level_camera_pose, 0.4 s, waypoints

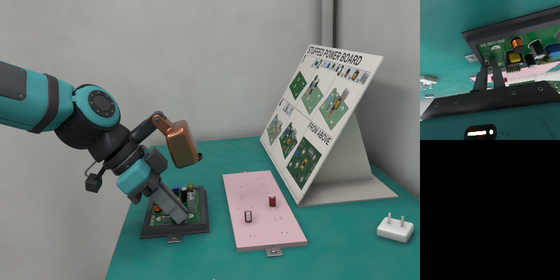R -80 311 600, 58 82 2, -4 0 100, 13. Camera 344, -2 29 96, 100 8 0
R480578400558582502496500600013

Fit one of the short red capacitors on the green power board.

R480575400557582502496500600013
